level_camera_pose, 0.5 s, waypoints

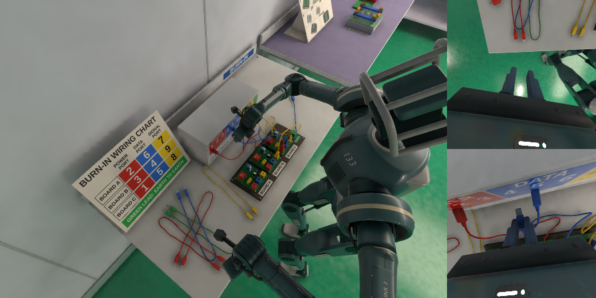R 74 953 717, -23 96 17, 59 0 80, 13. L 53 826 153, -6 100 6, 79 1 61, 22. Base. Camera 1055, 1 82 57, 100 -1 0
R518738429477596517559500580013 L513707288494600506579501561022 B500500500

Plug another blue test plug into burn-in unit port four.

R515738431479596516560500580000
